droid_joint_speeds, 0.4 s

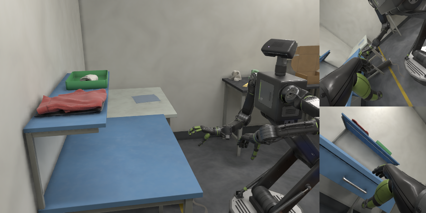R joints 5 15 -43 102 112 45 -100, 514 -73 799, 78 -1 -62, 62 1 78, 89, tips 15 -5 124, 21 99 126, 4 99 125, -13 99 122, -28 99 105. L joints 33 89 -45 103 139 -68 -92, 351 338 907, 9 -24 -97, -1 97 -24, 73, tips 15 -3 124, 21 -91 125, 4 -91 125, -13 -91 122, -27 -92 108. Torso joints 379. Base. Camera 979 1526 1574, -14 -94 -31, -99 15 -1

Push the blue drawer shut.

[-0.15, 0.11, 0.00, 0.31, 0.08, 0.08, -0.15, 0.00, 0.002, -0.012, -0.002, 0.000, 0.013, -0.003, 0.000, 0.014, 0.000, 0.000, 0.013, 0.001, 0.000, 0.007, -0.003, 0.00, 0.00, 0.00, 0.00, 0.00, 0.00, 0.00, 0.24, 0.000, 0.000, 0.000, 0.000, 0.000, 0.000, 0.000, 0.000, 0.000, 0.000, 0.000, 0.000, 0.000, 0.000, 0.000, 0.000, 0.000, 0.000, 0.000]
